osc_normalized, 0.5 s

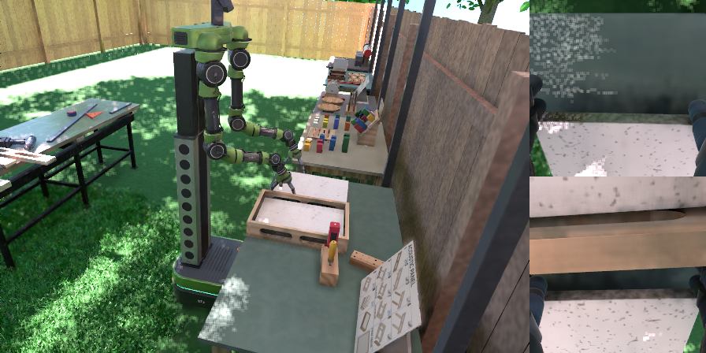R 430 -4 836, 0 9 -100, -100 -4 0, 126, tips 0 -75 146, 12 73 147, -12 73 147. L 440 336 835, -1 -9 -100, 99 -11 0, 126, tips 0 75 145, 12 -74 146, -12 -73 146. Base. Camera 656 -1778 1867, -17 87 -46, 97 22 6

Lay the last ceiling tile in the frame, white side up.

[0.004, 0.097, -0.002, -0.003, 0.003, 0.030, -0.99, 0.000, 0.000, 0.000, 0.000, 0.000, 0.000, 0.000, 0.000, 0.000, 0.004, -0.092, -0.003, -0.002, 0.003, -0.040, -1.00, 0.000, 0.000, 0.000, 0.000, 0.000, 0.000, 0.000, 0.000, 0.000, 0.000, 0.000, 0.000]
